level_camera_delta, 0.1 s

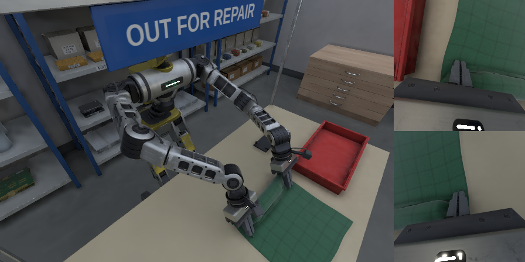R 169 646 276, 33 88 -34, -73 0 -69, 2. L 359 645 454, 32 88 -34, -72 0 -69, 2. Base. Camera 668, 0 64 77, 100 0 0

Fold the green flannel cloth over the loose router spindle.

R487504512500500501498 L488504513500500500502 B500500500
